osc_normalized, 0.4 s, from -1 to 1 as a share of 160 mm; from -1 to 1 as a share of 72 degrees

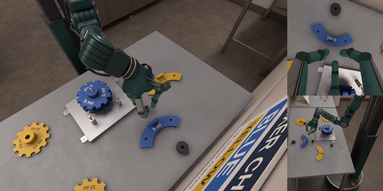R 482 -47 119, 33 -4 -94, -24 -97 -4, 28, tips 0 -24 151, 19 11 151, -18 11 151. Base. Camera 663 -193 575, -42 32 -85, 65 76 -3

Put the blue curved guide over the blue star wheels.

[0.135, 0.119, -0.208, 0.006, 0.211, 0.107, 0.51, 0.000, 0.000, 0.000, 0.000, 0.000, 0.000, 0.000, 0.000, 0.000, 0.000, 0.000, 0.000]
